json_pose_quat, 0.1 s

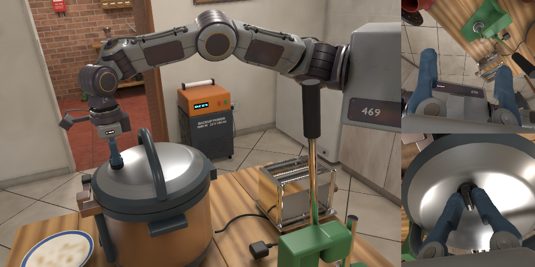R 418 -541 288, 0 1 -100, -55 -84 -1, 9. L 368 22 560, 0 0 -100, 0 -100 0, 72. Base. Camera 768 -14 603, -72 -56 -41, -59 81 -8
{"right": {"position": [0.418, -0.541, 0.288], "rotation": [0.003, -0.958, 0.287, -0.001], "gripper": 0.009}, "left": {"position": [0.368, 0.022, 0.560], "rotation": [0.000, 1.000, 0.000, 0.000], "gripper": 0.072}, "base": [0.000, 0.000, 0.000]}

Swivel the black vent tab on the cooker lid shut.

{"right": {"rotation": [0.003, -0.961, 0.277, -0.001], "gripper": 0.000}}
